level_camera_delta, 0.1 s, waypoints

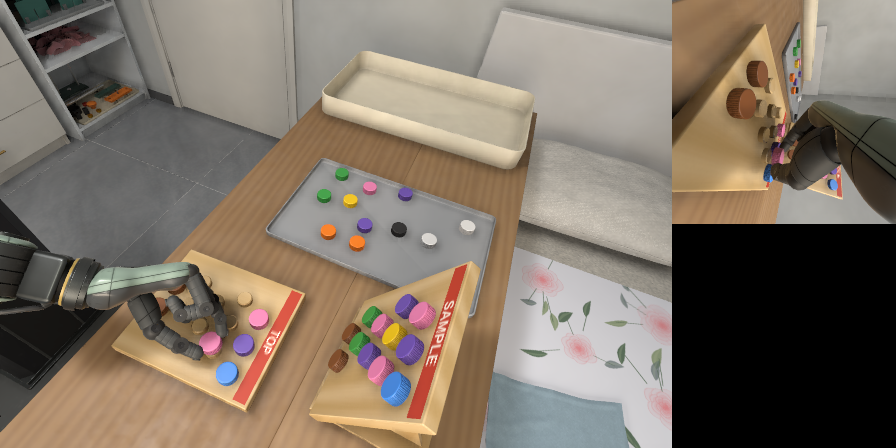R -164 518 214, 60 62 -50, 66 -3 75, 13, tips 20 34 148, 20 78 150, 9 54 76, -13 51 68. Base. Camera 574, 4 76 65, 100 -5 0

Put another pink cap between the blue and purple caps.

R499504498500501501487t501514497i502486497m500500500r500499500 B500500500
